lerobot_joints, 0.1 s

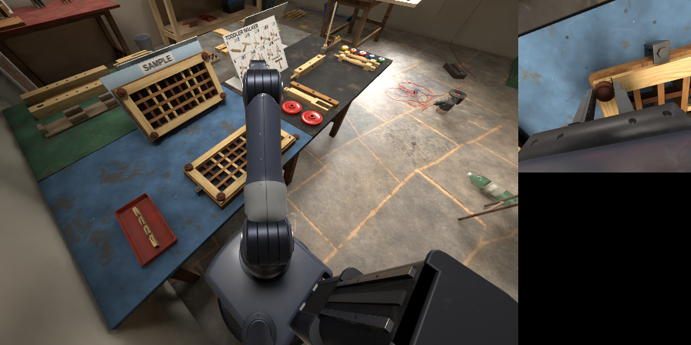R joints 44 64 40 0 76 -136, 513 -443 59, 0 0 -100, -100 -3 0, 33. Torso joints 410. Base. Head -46 56. Camera -10 100 664, 39 -41 -83, -72 -69 0
{"j1.pos": 44.4, "j2.pos": 64.0, "j3.pos": 39.8, "j4.pos": 0.2, "j5.pos": 76.3, "j6.pos": -135.9, "grip.pos": 30, "t1.pos": 409.7, "forward.pos": 0.0, "left.pos": 0.0, "turn_left.pos": 0.0, "pan.pos": -46.4, "tilt.pos": 55.6}

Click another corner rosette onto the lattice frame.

{"j1.pos": 44.4, "j2.pos": 64.0, "j3.pos": 39.5, "j4.pos": 0.2, "j5.pos": 76.7, "j6.pos": -135.9, "grip.pos": 18, "t1.pos": 409.5, "forward.pos": 0.0, "left.pos": 0.0, "turn_left.pos": 0.0, "pan.pos": -46.4, "tilt.pos": 55.6}
